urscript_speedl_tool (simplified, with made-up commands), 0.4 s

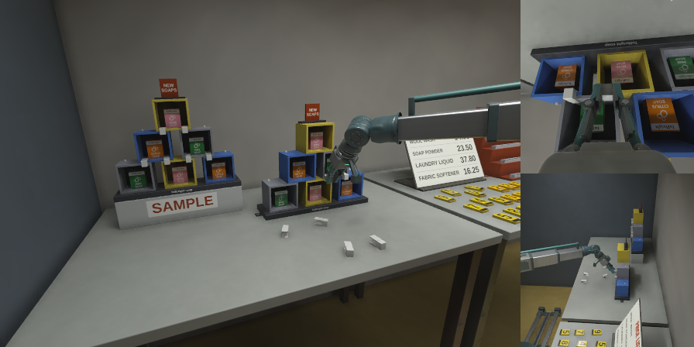R 249 268 850, -15 79 59, -97 0 -24, 17. Base. Camera 400, -1 27 96, 100 4 0

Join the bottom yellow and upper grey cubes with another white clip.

speedl(in_tool([-0.003, 0.009, 0.003, 0.17, 0.00, 0.20]), a=5)
rq_move(231)
set_base([0.000, 0.000, 0.000])
